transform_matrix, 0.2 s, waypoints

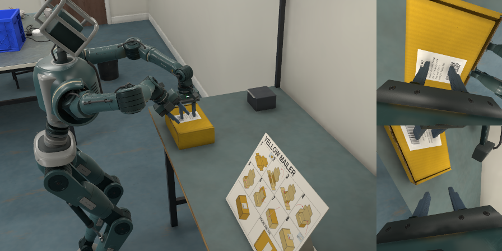R 462 -207 177, 61 -2 -79, 79 -3 61, 45. L 530 -64 95, 3 -1 -100, -100 1 -3, 47. Base. Camera 36 -1786 1090, 24 83 -51, 95 -30 -4
right matrix: 0.038 0.791 0.611 0.462 0.999 -0.032 -0.021 -0.207 0.003 0.611 -0.792 0.177; gripper: 0.045
left matrix: -0.006 -1.000 0.025 0.530 -1.000 0.006 -0.013 -0.064 0.013 -0.025 -1.000 0.095; gripper: 0.047
base: 0.000 0.000 0.000

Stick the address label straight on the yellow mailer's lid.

right matrix: 0.038 0.791 0.611 0.462 0.999 -0.032 -0.021 -0.207 0.003 0.611 -0.791 0.178
left matrix: -0.006 -1.000 0.025 0.517 -1.000 0.006 -0.015 -0.064 0.015 -0.025 -1.000 0.102
